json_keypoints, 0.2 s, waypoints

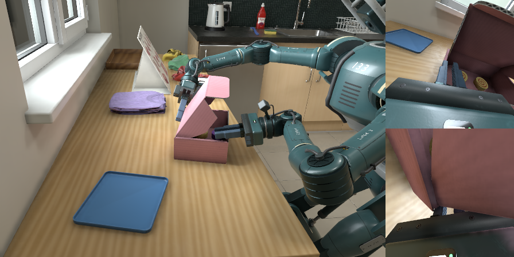R 633 -70 58, 17 70 -69, -17 71 68, 14. L 494 112 95, 98 4 -19, 6 -99 10, 12. Base. Camera 521 907 488, 6 -90 -43, -100 -8 4
{"right": {"points": [612.0, -154.6, 140.5, 635.6, -82.6, 45.9, 629.8, -58.1, 69.3]}, "left": {"points": [375.9, 106.5, 117.7, 494.6, 95.4, 96.2, 492.6, 127.6, 93.1]}, "base": [0.0, 0.0, 0.000]}

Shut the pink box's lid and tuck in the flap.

{"right": {"points": [611.9, -154.8, 140.6, 635.6, -82.7, 46.0, 629.8, -58.3, 69.4]}, "left": {"points": [343.3, 107.2, 134.9, 460.3, 93.8, 106.8, 458.9, 126.0, 104.2]}}
